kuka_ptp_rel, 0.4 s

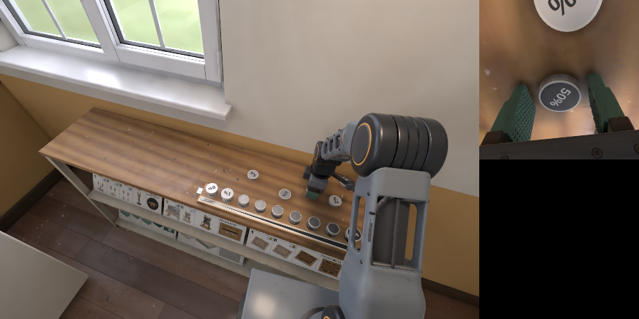R joints -6 43 103 0 34 -79, 515 44 16, 0 0 -100, -100 10 0, 58. Torso joints 455. Base. Camera 14 186 718, 62 16 -77, 25 -97 0

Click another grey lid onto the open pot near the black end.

PTP_REL {A1 -0.01, A2 0.25, A3 -0.07, A4 0.00, A5 -0.18, A6 0.01}
GRIP(30.4)
